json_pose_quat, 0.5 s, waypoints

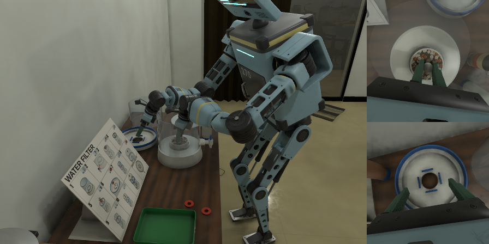R 651 -179 81, 47 -17 -87, -34 -94 0, 100. L 479 10 106, 21 -19 -96, -62 -79 2, 21. Base. Camera 720 1090 761, -21 -86 -46, -97 25 -3
{"right": {"position": [0.651, -0.179, 0.081], "rotation": [0.045, 0.952, -0.166, 0.255], "gripper": 0.100}, "left": {"position": [0.479, 0.010, 0.106], "rotation": [0.056, 0.936, -0.321, 0.134], "gripper": 0.021}, "base": [0.000, 0.000, 0.000]}

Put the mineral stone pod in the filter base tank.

{"left": {"position": [0.480, 0.010, 0.106], "gripper": 0.036}}
